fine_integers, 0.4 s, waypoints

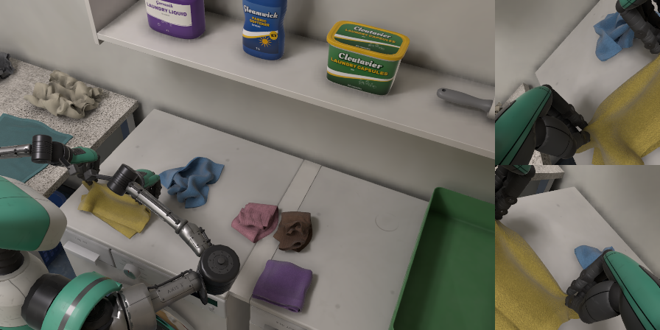R 500 -32 928, 0 0 -100, 97 24 0, 0, tips 18 35 124, 21 49 125, 4 44 124, -12 47 122, -28 49 109. L 497 145 928, 0 1 -100, -97 24 0, 0, tips 17 -34 125, 21 -50 126, 3 -46 125, -13 -47 122, -28 -49 109. Base. Camera -224 -719 2066, 62 30 -72, 44 -90 0
49958,-3244,92757,-19369,-24693,30,0,1763,3520,12405,2146,4855,12511,410,4444,12425,-1222,4706,12152,-2750,4913,10941,49673,14516,92813,-19334,24670,48,0,1747,-3371,12451,2121,-5014,12560,279,-4626,12460,-1271,-4670,12204,-2775,-4931,10946,0,0,0

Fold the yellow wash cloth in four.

52768,-3342,90389,-19037,-24946,38,8,2040,7242,10458,1799,2624,11362,480,3565,11950,-1222,4698,12152,-2756,4986,10938,52509,14464,90472,-19500,24618,-85,0,2034,-7273,10449,1805,-2658,11397,516,-3758,11922,-1267,-4746,12196,-2777,-5024,10909,2,-22,-1
